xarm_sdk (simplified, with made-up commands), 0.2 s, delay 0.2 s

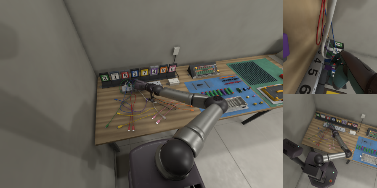R 668 46 59, 90 5 -43, 0 99 13, 3, tips 15 34 106, 18 58 109, 7 46 62, -10 43 56, -22 42 51. Base. Camera 16 138 763, 60 -12 -79, -19 -98 0
arm.set_servo_cartesian([668.4, 46.5, 58.6, 163.6, 63.1, 165.1])
arm.set_gripper_position(28)
arm.move_thumb(14.5, 33.7, 106.3)
arm.move_index(18.1, 58.3, 108.8)
arm.move_middle(6.7, 45.6, 62.4)
arm.move_ring(-9.9, 43.1, 55.5)
arm.move_little(-21.9, 42.2, 51.0)
base.move(0.0, 0.0, 0.0)

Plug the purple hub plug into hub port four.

arm.set_servo_cartesian([666.1, 46.6, 56.8, 163.7, 63.0, 165.2])
arm.set_gripper_position(0)
arm.move_thumb(19.6, 43.2, 101.4)
arm.move_index(20.1, 47.2, 102.7)
arm.move_middle(6.2, 45.5, 62.0)
arm.move_ring(-10.0, 43.2, 55.2)
arm.move_little(-21.4, 42.2, 51.0)
base.move(-0.1, -0.1, 0.0)
